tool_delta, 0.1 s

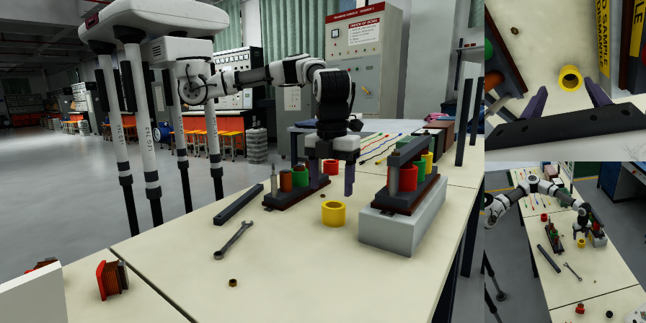R 190 229 607, 0 100 0, 72 1 -70, 72. Base. Camera 312, -2 25 97, 100 7 0

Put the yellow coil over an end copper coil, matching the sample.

R494510503499500500500 B500500500
